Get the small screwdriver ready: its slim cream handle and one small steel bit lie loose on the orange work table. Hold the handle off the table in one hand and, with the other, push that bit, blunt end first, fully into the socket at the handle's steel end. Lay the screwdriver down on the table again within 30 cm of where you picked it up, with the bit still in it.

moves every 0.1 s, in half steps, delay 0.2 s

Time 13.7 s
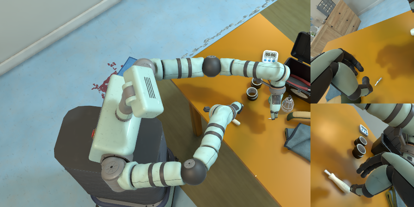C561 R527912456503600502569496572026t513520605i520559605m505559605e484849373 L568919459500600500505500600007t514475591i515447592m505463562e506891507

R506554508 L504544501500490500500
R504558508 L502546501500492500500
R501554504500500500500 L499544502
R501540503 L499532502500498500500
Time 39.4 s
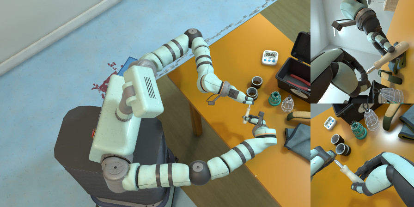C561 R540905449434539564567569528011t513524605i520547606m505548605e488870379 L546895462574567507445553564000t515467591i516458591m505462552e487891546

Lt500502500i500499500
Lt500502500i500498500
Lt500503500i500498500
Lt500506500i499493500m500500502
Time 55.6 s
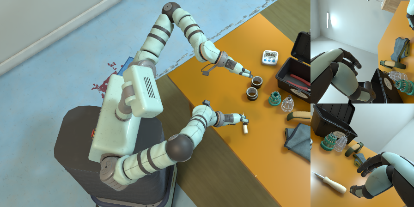C561 R530907444534593512594466493030t512518604i520561606m506561605e475828388 L541877483560580503436545562022t514484591i514437591m506463562e467862562

R498496499501500496500
hold
hold
hold
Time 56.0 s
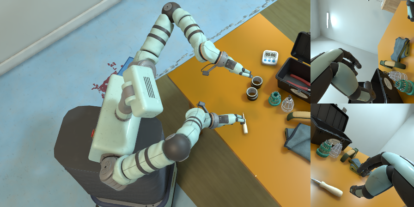C561 R528904444542589516591459491030t512518604i520561606m506561605e473825387 L541877483560580504436545562022t514484591i514437591m506463562e467862562

hold
hold
hold
hold
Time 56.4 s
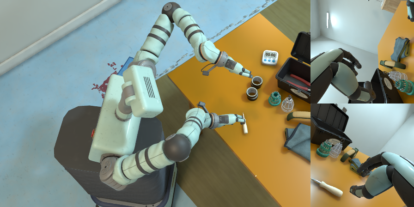C561 R528904444542590516591459491030t512518604i520561606m506561605e473825387 L541877483560580504436545562022t514484591i514437591m506463562e467862562

hold
hold
hold
hold
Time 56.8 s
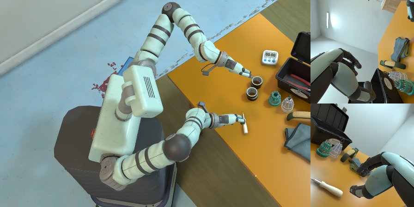C561 R528904444542590516591459491030t512518604i520561606m506561605e473826387 L541877483560580504436545562022t514484591i514437591m506463562e467862562

done
